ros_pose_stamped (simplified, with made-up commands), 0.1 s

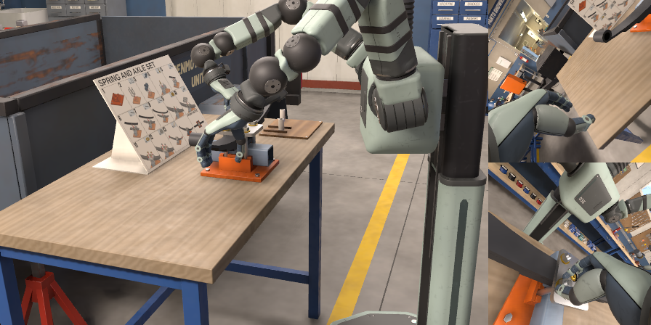R 475 -141 940, -4 2 -100, -78 63 4, 6, tips 14 26 104, 15 52 105, 6 38 52, -9 36 47. L 433 379 998, 0 0 -100, -97 25 0, 40, tips 37 -22 103, 17 -75 105, 6 -75 107, -11 -74 102. Base. Camera 278 1467 1388, 10 -94 -34, -99 -10 -3
right_pose: {position: {x: 0.4748, y: -0.1414, z: 0.9397}, orientation: {x: 0.431, y: -0.902, z: -0.019, w: 0.012}}
right_gripper: {position: 0.0063}
right_thumb: {thumb_x: 0.0144, thumb_y: 0.0263, thumb_z: 0.1042}
right_index: {index_x: 0.0146, index_y: 0.0524, index_z: 0.1054}
right_middle: {middle_x: 0.0057, middle_y: 0.0378, middle_z: 0.0525}
right_ring: {ring_x: -0.0087, ring_y: 0.0358, ring_z: 0.0472}
left_pose: {position: {x: 0.4330, y: 0.3792, z: 0.9984}, orientation: {x: 0.612, y: -0.791, z: 0.002, w: 0.001}}
left_gripper: {position: 0.0401}
left_thumb: {thumb_x: 0.0366, thumb_y: -0.0220, thumb_z: 0.1030}
left_index: {index_x: 0.0166, index_y: -0.0748, index_z: 0.1052}
left_middle: {middle_x: 0.0057, middle_y: -0.0745, middle_z: 0.1068}
left_ring: {ring_x: -0.0113, ring_y: -0.0741, ring_z: 0.1025}
base: {forward: 0.0000, left: 0.0000, turn_left: 0.000}

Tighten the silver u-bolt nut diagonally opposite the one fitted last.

right_pose: {position: {x: 0.4765, y: -0.1384, z: 0.9446}, orientation: {x: 0.287, y: -0.958, z: -0.016, w: 0.006}}
right_gripper: {position: 0.0057}
right_thumb: {thumb_x: 0.0142, thumb_y: 0.0276, thumb_z: 0.1035}
right_index: {index_x: 0.0145, index_y: 0.0532, index_z: 0.1049}
right_middle: {middle_x: 0.0057, middle_y: 0.0379, middle_z: 0.0524}
right_ring: {ring_x: -0.0087, ring_y: 0.0359, ring_z: 0.0472}
left_pose: {position: {x: 0.4336, y: 0.3804, z: 0.9976}, orientation: {x: 0.612, y: -0.791, z: 0.002, w: 0.002}}
left_gripper: {position: 0.0399}
left_thumb: {thumb_x: 0.0367, thumb_y: -0.0219, thumb_z: 0.1029}
left_index: {index_x: 0.0162, index_y: -0.0740, index_z: 0.1051}
left_middle: {middle_x: 0.0060, middle_y: -0.0736, middle_z: 0.1066}
left_ring: {ring_x: -0.0112, ring_y: -0.0747, ring_z: 0.1025}
